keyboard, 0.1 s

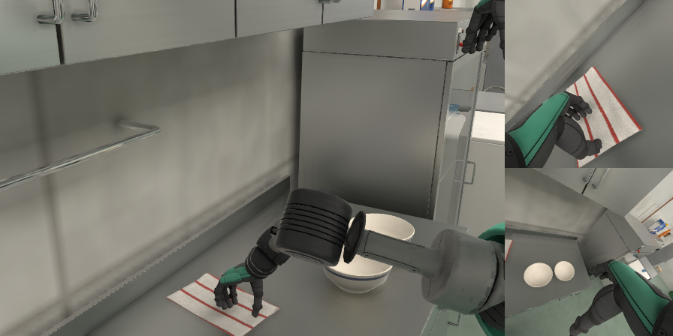R 457 122 1035, 0 100 0, -25 0 97, 96, tips 15 -12 123, 21 106 124, 4 106 125, -13 107 122, -28 104 102. L -20 698 1027, 1 100 -1, 75 -1 -66, 52, tips 15 -13 124, 21 -80 125, 4 -80 125, -12 -81 122, -27 -83 109. Camera 1548, 0 33 94, 100 0 0

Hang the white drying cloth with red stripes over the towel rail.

-
